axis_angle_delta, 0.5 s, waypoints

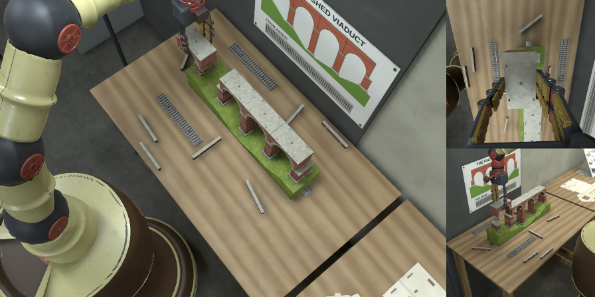R 608 210 290, -1 0 -100, 100 1 -1, 57. Base. Camera 223 -429 1298, 22 31 -93, 78 -63 -3

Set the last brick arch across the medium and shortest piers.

position: 3.5 -2.7 -4.5; rotation: -0.20 -0.64 -0.74 1.2; gripper: 4.8
base: 0.0 0.0 0.0
